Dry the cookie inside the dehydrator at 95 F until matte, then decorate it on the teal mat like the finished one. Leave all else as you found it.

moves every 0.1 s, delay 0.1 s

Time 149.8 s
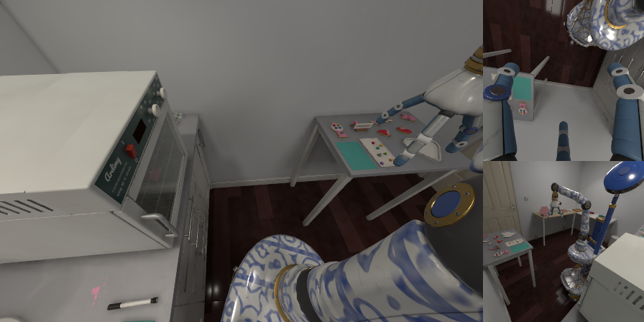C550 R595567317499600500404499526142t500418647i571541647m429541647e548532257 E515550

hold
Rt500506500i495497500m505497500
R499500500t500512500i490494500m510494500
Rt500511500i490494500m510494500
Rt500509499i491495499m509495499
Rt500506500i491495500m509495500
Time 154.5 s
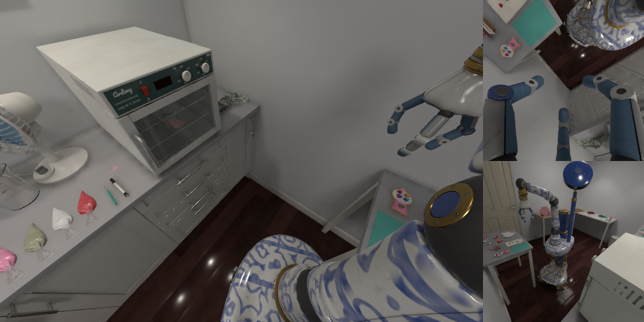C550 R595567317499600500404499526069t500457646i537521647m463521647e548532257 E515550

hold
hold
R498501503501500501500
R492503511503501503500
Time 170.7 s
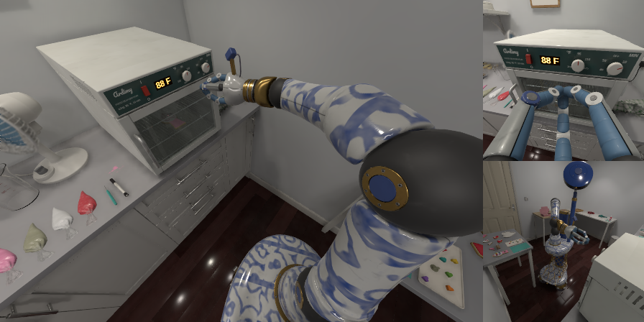C550 R472566377413517547549550572000t500493647i505504647m492504646e541535270 E515550

hold
hold
hold
hold
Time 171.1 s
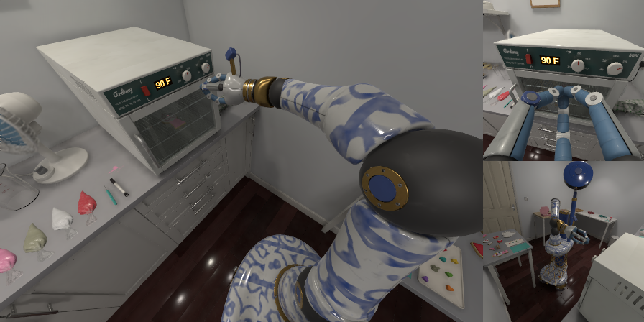C550 R472566377413517547549550572000t500493647i505504647m492504646e541535270 E515550

hold
hold
hold
hold
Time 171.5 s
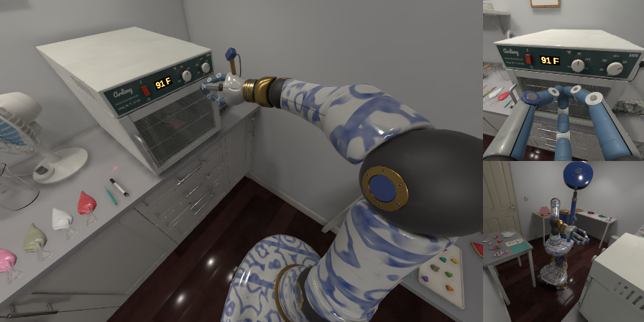C550 R472566377413517547549550572000t500493647i505504647m492504646e541535270 E515550

hold
Rt500503498
hold
hold
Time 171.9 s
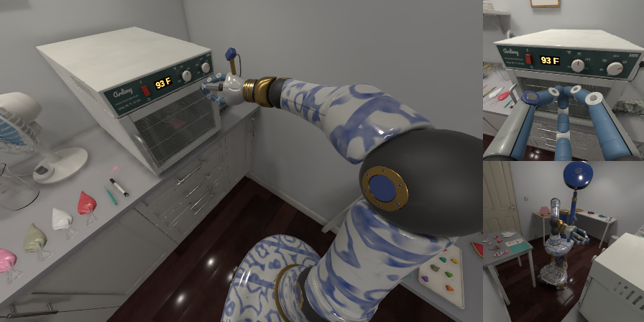C550 R472566377413517547549550572000t500492646i505504647m492504646e541535270 E515550

hold
hold
hold
hold
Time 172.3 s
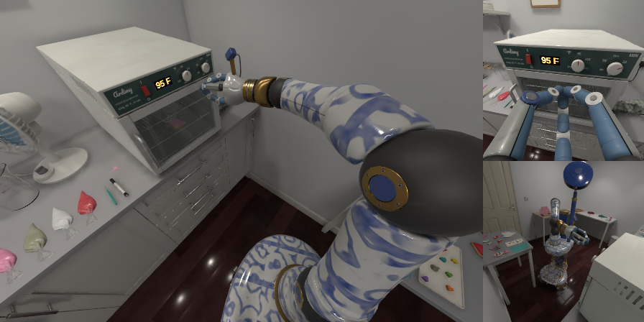C550 R472566377413517547549550572000t500492646i505504647m492504646e541535270 E515550

hold
hold
hold
hold
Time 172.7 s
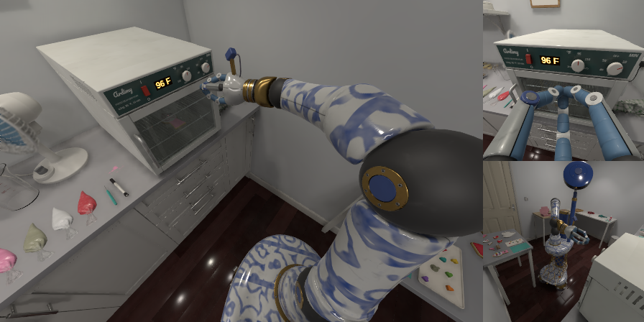C550 R472566377413517547549550572000t500492646i505504647m492504646e542535270 E515550

Rt500504498
hold
hold
hold
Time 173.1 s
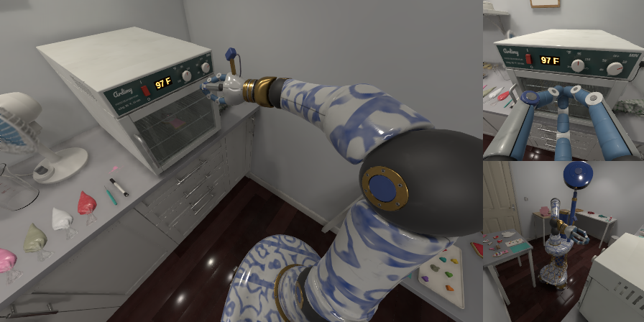C550 R472566377413517547549550572000t500492646i505504647m492504646e541535270 E515550

hold
hold
hold
hold
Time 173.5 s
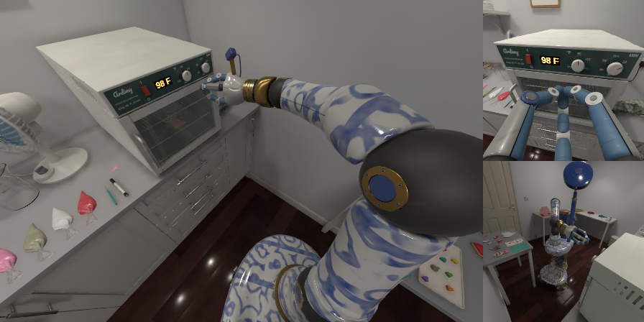C550 R472566377413517547549550572000t500492646i505504647m492504646e541535270 E515550

hold
hold
hold
hold
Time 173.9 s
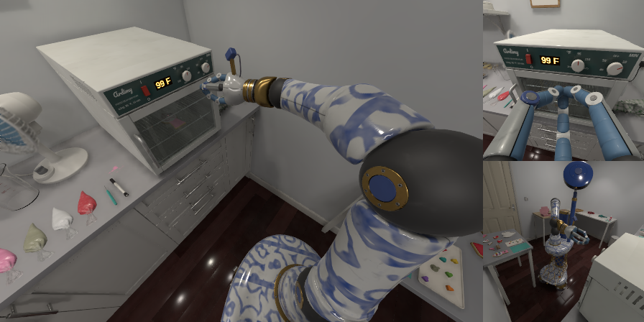C550 R472566377413517547549550572000t500492646i505504647m492504646e541535270 E515550

hold
hold
hold
Rm504497498
